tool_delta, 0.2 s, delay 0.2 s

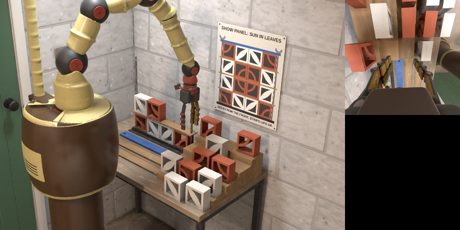R 88 1002 2105, -1 100 0, -67 0 -74, 69. Base. Camera 1255, 0 41 91, 100 -1 0

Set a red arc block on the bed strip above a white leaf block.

R589521519501501499500 B500500500
